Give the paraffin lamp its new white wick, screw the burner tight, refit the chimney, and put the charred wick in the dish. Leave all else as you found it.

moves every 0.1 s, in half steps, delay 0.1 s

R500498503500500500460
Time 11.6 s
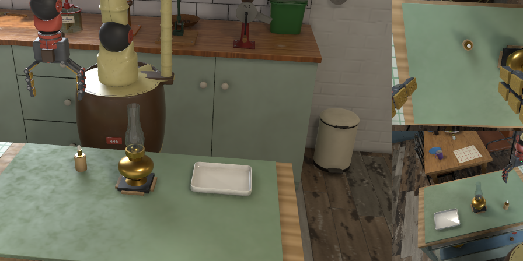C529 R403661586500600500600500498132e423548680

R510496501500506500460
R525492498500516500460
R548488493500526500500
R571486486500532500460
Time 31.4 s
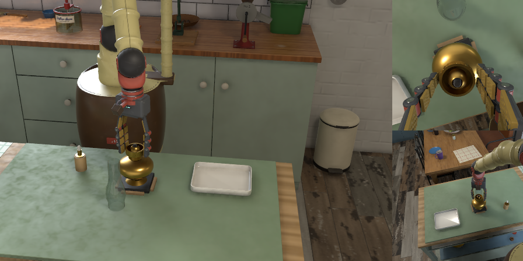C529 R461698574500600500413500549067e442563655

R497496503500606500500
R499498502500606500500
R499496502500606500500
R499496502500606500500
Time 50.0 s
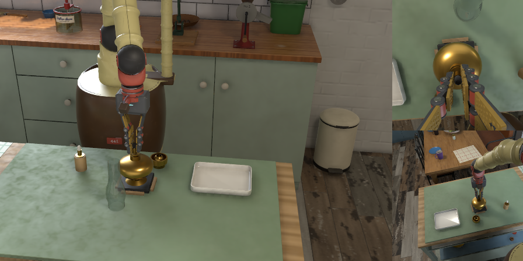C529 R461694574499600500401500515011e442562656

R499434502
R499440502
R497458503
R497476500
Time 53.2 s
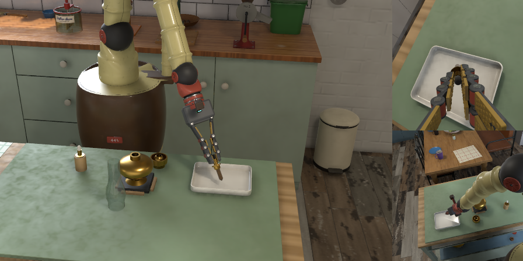C529 R523709581536578449408523470011e463568665

R487528515473500480500
R488528514473500480500
R490528512473500480500
R491524511477500484500
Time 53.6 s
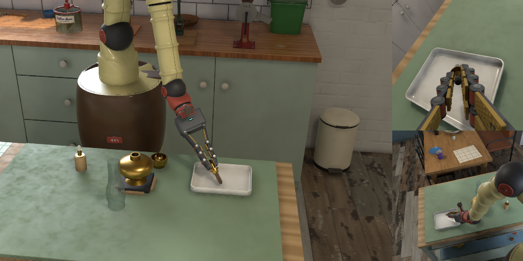C529 R521716583547560435412530464011e464576662

R492516509483500489500
hold
R496500505497500497500
hold
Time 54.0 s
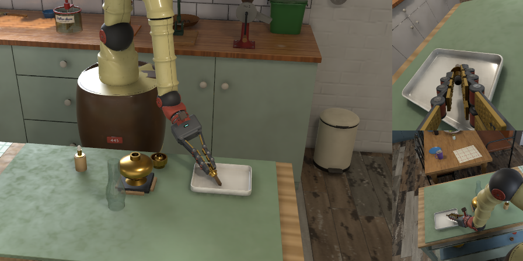C529 R520719585551550430414533461011e467584658

hold
R499496502500500500515
hold
hold
R499496502
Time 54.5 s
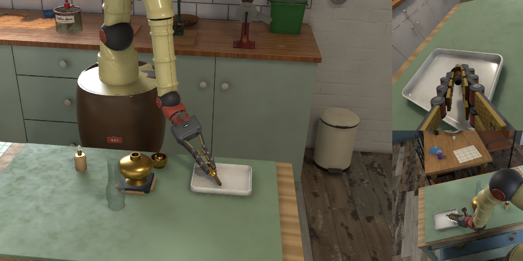C529 R519719585551550430414533461012e467584658

hold
hold
hold
hold
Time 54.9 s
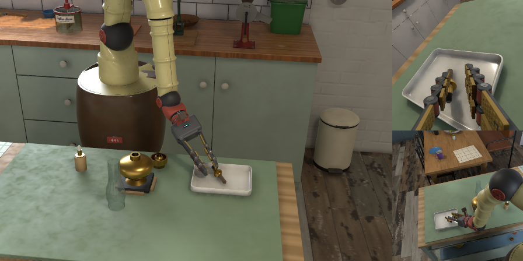C529 R520719585551550430414533461026e467584658

hold
R499494502
R499486502505500504500
R497476503511500509500
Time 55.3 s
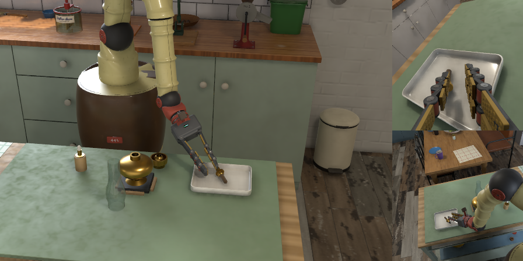C529 R520719584551550430414533461026e467584658

R497466503520500514500
R497460503527500517500
R497454503532500521500
R497452503530500523500
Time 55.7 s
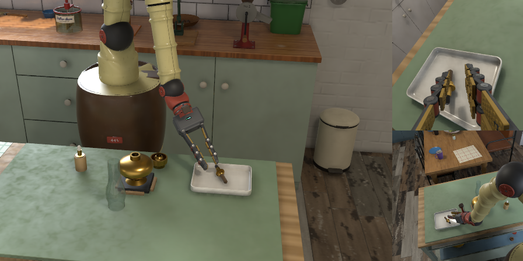C529 R519714585545563437411529465026e463574663

R500458503527500520500
R499466502523500516500
R497470500521500515500e495488509
R497470503524500518500
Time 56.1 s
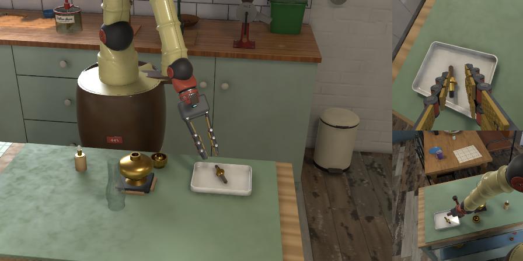C529 R519705585534582453407522471026e459564670

R496470505529500519507
R483472504523502514500
R466482503514504509500
R440486507508508506500
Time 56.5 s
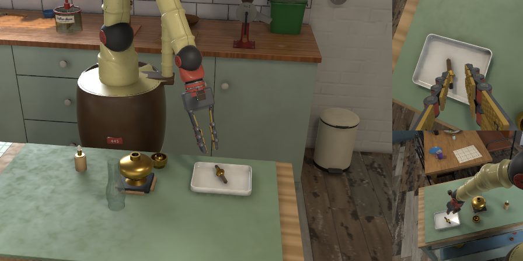C529 R517700586523592468404515475027e458561670

R417488509508512506500
R403490510509514505500
R397492508509516505500
R394494508511518506500
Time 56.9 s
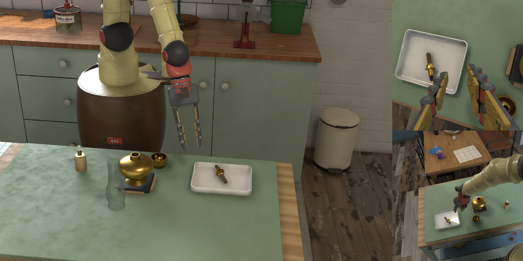C529 R502698587518594471402513483033e452559672

R396496510509520508500
R396496510509520508500
R396496510511520506500
R394496508512522505500
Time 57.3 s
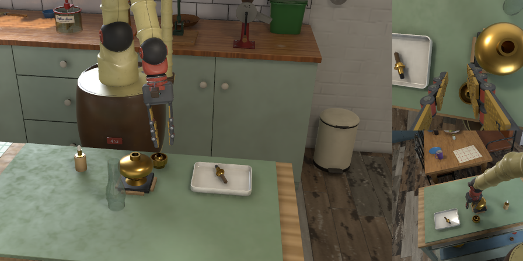C529 R477697589510597477401510499033e443556674

R394496508509522505500
R393498510509522505500
R395498511512524505500
R396498510512524505500
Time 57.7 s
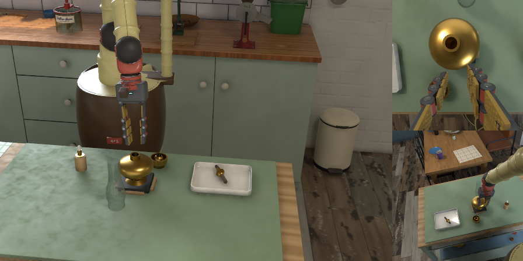C529 R457697590505598482401508514033e437555675

R394500508512524505500
R394502508510526503500
R396502510510526503500
R399502509512524502500
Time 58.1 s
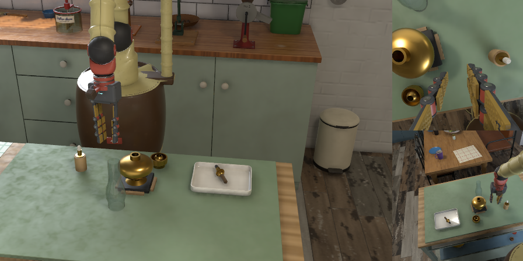C529 R432698592502600491406505534033e429555673

R407504509512522502500
R427506507509518502500
R452508504506512502500
R476504504503506503500
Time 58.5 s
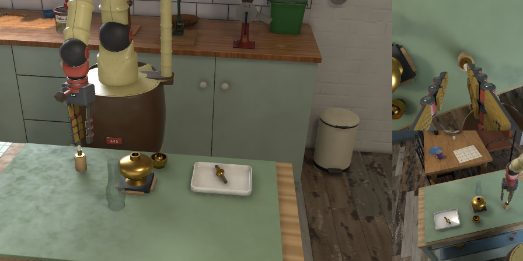C529 R415699594501600499412502548033e423557669

hold
hold
hold
hold
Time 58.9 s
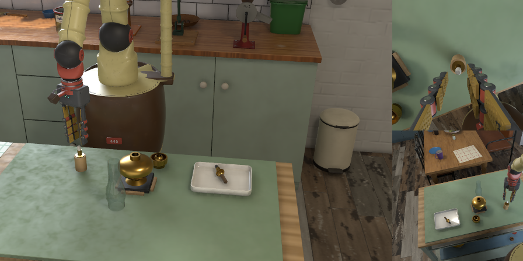C529 R413700594500600500413500549033e423557668

hold
R496510502
R494522501
R494536501
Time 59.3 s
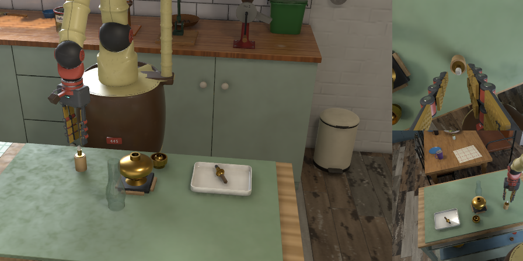C529 R413701594500600499413500549033e423557668

R497540500500502500466
R500536503
R500522503500500500500
hold
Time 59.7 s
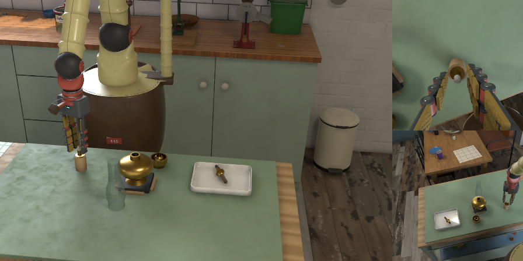C529 R412710594500600500413500550032e422561661

R499500504
hold
hold
hold
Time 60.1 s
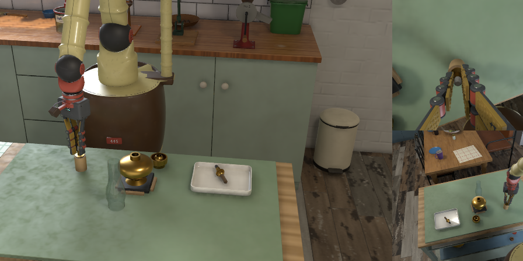C529 R413711594500600500413500549013e422561661

hold
R499482502
R499462502
R499442502
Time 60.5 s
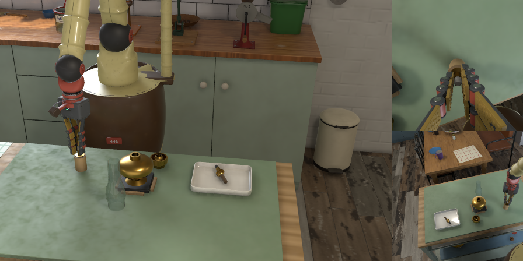C529 R413709594500600500413500549012e422560664

R499434502
R499442502
R500458500
R500478500
